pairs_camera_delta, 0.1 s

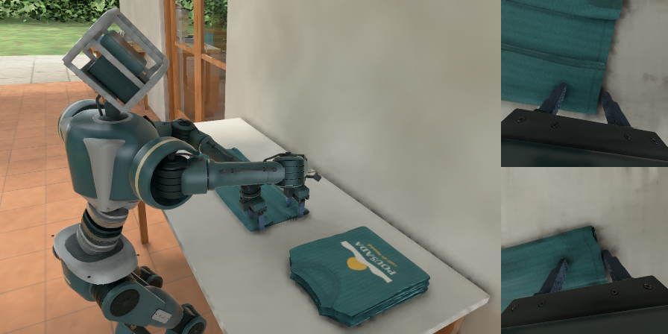R 172 164 1342, 2 86 50, 46 44 -77, 66. L 22 197 1258, 14 83 54, 48 43 -77, 65. Base. Camera 757, 6 -89 -45

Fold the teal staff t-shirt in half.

R: position x=+0 y=+2 z=+2 | L: position x=+0 y=+3 z=+1 rotation rx=+0.1 ry=+0.2 rz=-0.2
